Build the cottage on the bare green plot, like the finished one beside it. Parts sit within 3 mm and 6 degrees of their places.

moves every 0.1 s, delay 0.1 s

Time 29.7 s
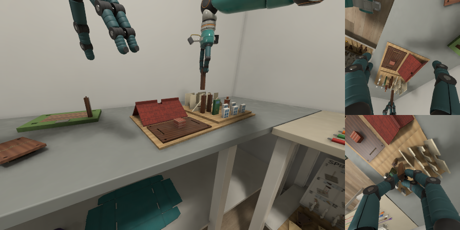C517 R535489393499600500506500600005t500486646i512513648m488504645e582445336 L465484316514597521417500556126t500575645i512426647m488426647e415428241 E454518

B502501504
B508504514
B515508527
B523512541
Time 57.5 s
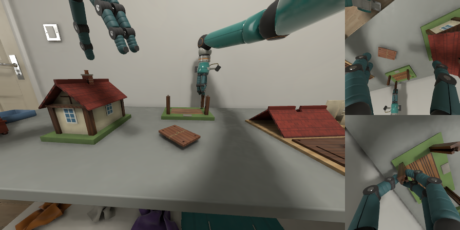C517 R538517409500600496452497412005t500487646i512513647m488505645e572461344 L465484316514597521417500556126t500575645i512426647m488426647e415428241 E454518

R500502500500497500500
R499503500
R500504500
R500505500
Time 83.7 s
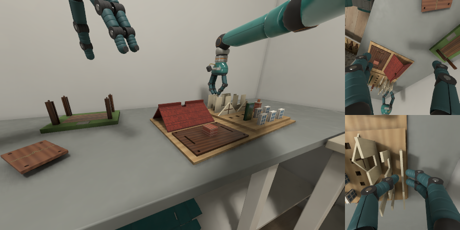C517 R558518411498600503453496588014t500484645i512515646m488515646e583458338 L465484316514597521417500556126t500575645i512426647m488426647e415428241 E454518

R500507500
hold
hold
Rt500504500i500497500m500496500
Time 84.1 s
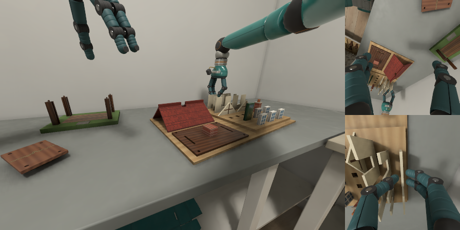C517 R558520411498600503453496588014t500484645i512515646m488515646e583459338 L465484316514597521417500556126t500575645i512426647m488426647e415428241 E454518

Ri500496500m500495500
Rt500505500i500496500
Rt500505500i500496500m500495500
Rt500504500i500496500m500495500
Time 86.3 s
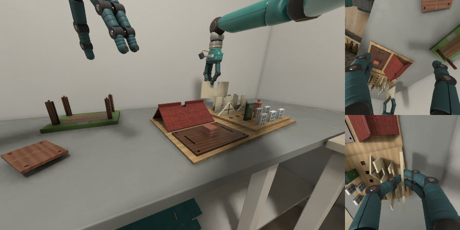C517 R543500404498600504469496595000t500492645i512508646m488508646e582452338 L465484316514597521417500556126t500575645i512426647m488426647e415428241 E454518

R461482482500514500500
R469488485500511500500
R479493490500507500500
R490497495
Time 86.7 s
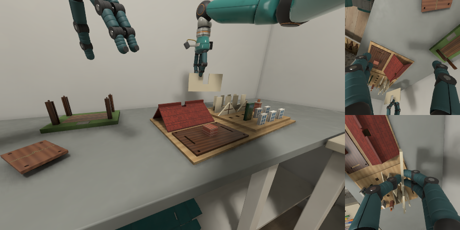C517 R529493396499600504486496599000t500492645i512508646m488508646e577455341 L465484316514597521417500556126t500575645i512426647m488426647e415428241 E454518

R497500499
hold
hold
R500500500500501500500 B501501501
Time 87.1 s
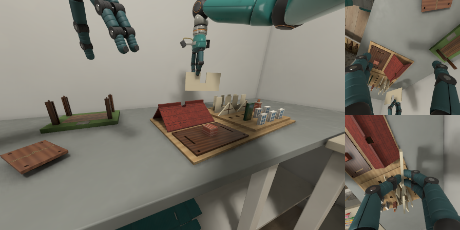C517 R527492396499600504487496599000t500492645i512508646m488508646e577456341 L465484316514597521417500556126t500575645i512426647m488426647e415428241 E454518

B503504509
B508509523
B514515538
B520521551
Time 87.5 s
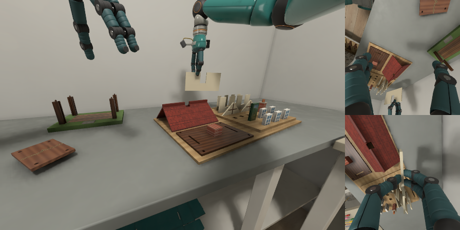C517 R527492396499600504488496599000t500492645i512508646m488508646e572456342 L465484316514597521417500556126t500575645i512426647m488426647e413428239 E454518

B523526561
B525529567
B525530569
B523528566
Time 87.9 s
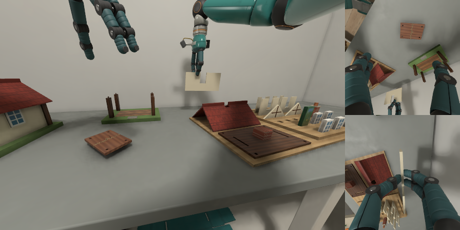C518 R527492396499600504488496599000t500492645i512508646m488508646e571456342 L465484316514597521417500556126t500575645i512426647m488426647e412428238 E454518

B521524559
B517520548
B513514535
B507508520
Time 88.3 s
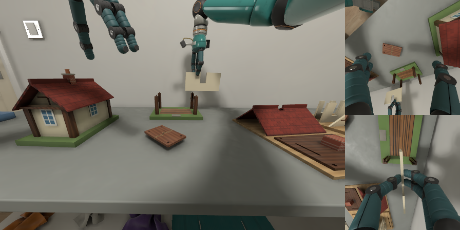C518 R527492395500600504488496599000t500492645i512508646m488508646e575456342 L465484316515597521417500556126t500575645i512426647m488426647e414428240 E454518

hold
hold
R502500500500500501500
hold
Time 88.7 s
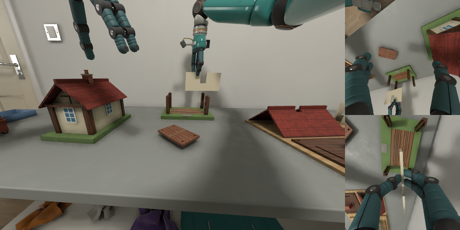C517 R527492396499600504488496599000t500492645i512508646m488508646e576456341 L465484316514597521417500556126t500575645i512426647m488426647e415428241 E454518

hold
hold
hold
R494499504500502500500
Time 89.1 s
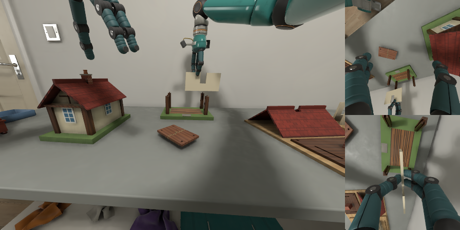C517 R527492396499600504488496599000t500492645i512508646m488508646e577456341 L465484316514597521417500556126t500575645i512426647m488426647e415428241 E454518

R487499510500504500500
R477499517500506500500
R470498522501507500500e459507515
R466498524501508499500e453501512
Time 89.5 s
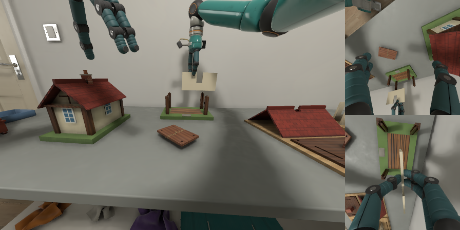C517 R519492401499600504495496600000t500492645i512508646m488508646e563460346 L465484316514597521417500556126t500575645i512426647m488426647e415428241 E454518

R468499523501508499500
R477505515501506500500
R489509508
R497507503501501500500
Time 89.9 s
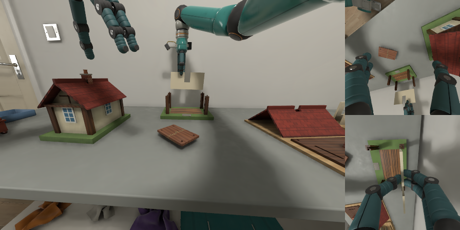C517 R508493409500600505505495600000t500492645i512508646m488508646e549460349 L465484316514597521417500556126t500575645i512426647m488426647e416428241 E454518

R500503501
hold
hold
hold
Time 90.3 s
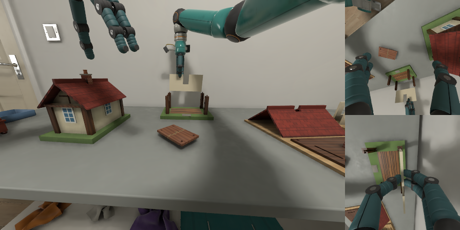C517 R507494410500600506505494600000t500492645i512508646m488508646e549461349 L465484316514597521417500556126t500575645i512426647m488426647e415428241 E454518

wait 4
R501500500
hold
hold
hold
R500502499500499498500
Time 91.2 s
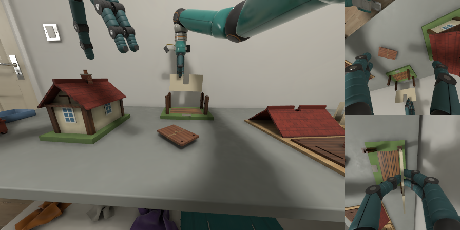C517 R508494410500600506505494600000t500492645i512508646m488508646e549461349 L465484316514597521417500556126t500575645i512426647m488426647e415428241 E454518

R501504499500499497500
hold
R500501499
hold
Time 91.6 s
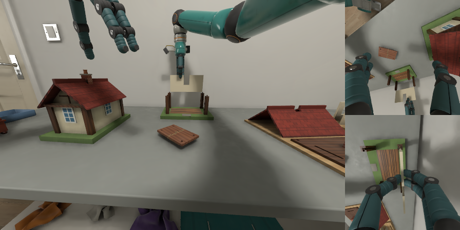C517 R508495409503600506504494600000t500492645i512508646m488508646e549461349 L465484316514597521417500556126t500575645i512426647m488426647e415428241 E454518

R500500500
hold
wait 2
R499500501
R499501502499501500500
